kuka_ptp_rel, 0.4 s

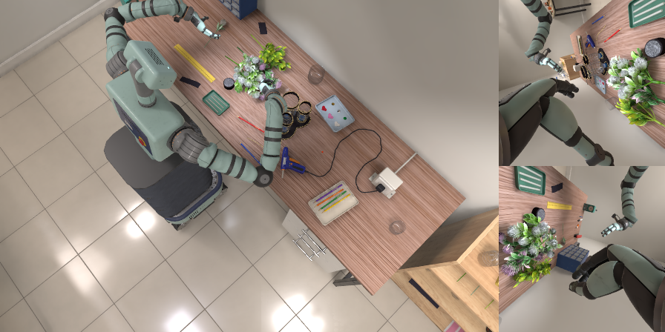R joints 38 59 -8 116 110 -70 -62, 519 -199 320, 79 21 -57, -26 97 0, 4, tips 13 31 104, 18 47 105, 3 47 105. L joints 42 74 -21 116 116 -52 -71, 518 203 319, 79 -21 -58, 26 97 1, 81, tips 13 19 99, 18 -98 99, 3 -98 100. Torso joints 242. Base. Camera -139 -775 1753, 22 24 -95, 75 -66 1

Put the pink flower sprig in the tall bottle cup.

R: PTP_REL {A1 3.66, A2 3.36, A3 1.80, A4 1.51, A5 3.01, A6 -1.24, A7 3.70}
R: GRIP(4.2)
L: PTP_REL {A1 -0.62, A2 -0.10, A3 3.65, A4 1.69, A5 -0.71, A6 -1.83, A7 2.33}
SET_torso({t1 -25.1})
